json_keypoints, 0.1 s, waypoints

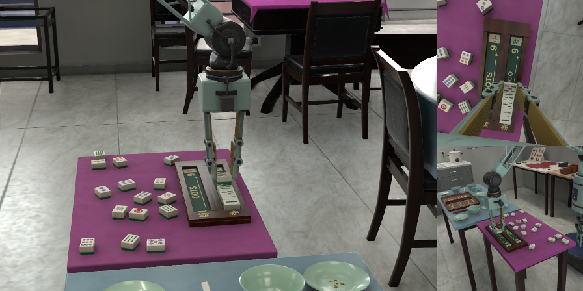R 844 549 72, -1 0 -100, 90 44 -1, 37. Base. Camera 1344 -1051 736, -29 90 -34, 95 31 0
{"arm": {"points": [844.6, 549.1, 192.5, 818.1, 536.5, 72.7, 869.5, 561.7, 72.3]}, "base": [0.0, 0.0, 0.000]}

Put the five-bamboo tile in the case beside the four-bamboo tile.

{"arm": {"points": [844.9, 548.2, 176.6, 823.4, 537.7, 56.7, 866.1, 558.8, 56.6]}, "base": [-0.2, 0.5, -0.001]}
